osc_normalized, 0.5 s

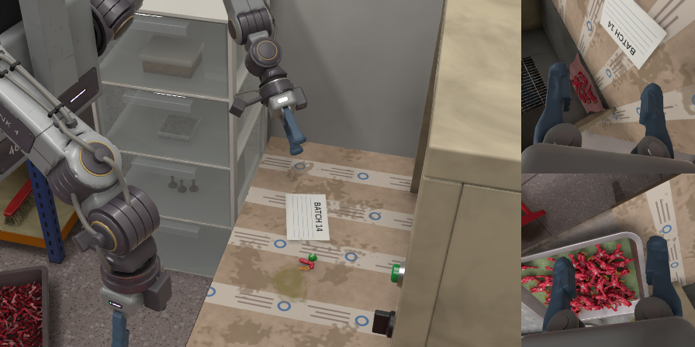R 414 -278 191, 0 0 -100, 0 100 0, 72. L 403 272 104, 62 -50 -60, -27 58 -76, 72. Base. Camera 806 -781 936, -32 71 -63, 91 42 1

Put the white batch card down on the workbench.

[0.000, 0.000, 0.000, 0.000, 0.000, 0.000, -1.00, -0.014, 0.030, 0.085, 0.000, 0.000, 0.000, -0.99, 0.000, 0.000, 0.000]
